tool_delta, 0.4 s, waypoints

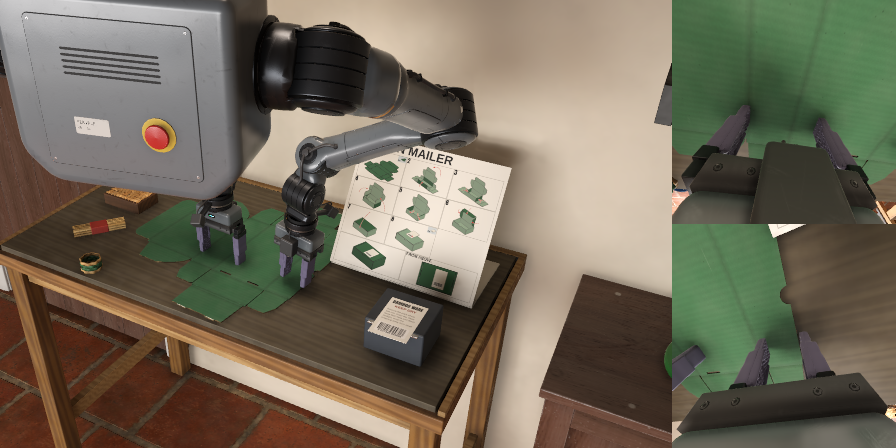R -69 882 1239, -9 99 6, 82 10 -56, 44. L -243 897 1348, 1 100 1, 85 0 -53, 92. Base. Camera 927, 1 52 85, 100 -2 0

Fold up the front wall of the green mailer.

R462500496496504555501 L492502512500499501502 B500500500
